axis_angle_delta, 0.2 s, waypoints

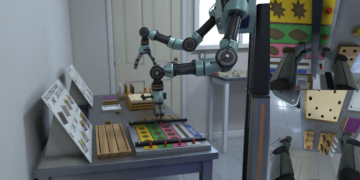R 597 -183 252, 0 0 -100, 87 49 0, 126, tips 0 -75 145, 12 74 146, -12 74 147. L 450 410 53, 1 1 -100, 32 -95 -1, 14, tips 0 16 145, 12 -15 146, -12 -15 146. Base. Camera 313 1631 450, 19 -96 -20, -98 -19 -3

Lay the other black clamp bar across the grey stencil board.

right position: 0.0 0.0 0.0; thumb: 0.0 0.0 0.0; index: 0.0 0.0 0.0; middle: 0.0 0.0 0.0
left position: -0.1 0.0 -0.5; gripper: 0.0; thumb: 0.0 -1.9 -0.8; index: 0.0 1.5 -0.5; middle: 0.0 1.4 -0.6
base: 0.0 0.0 0.0
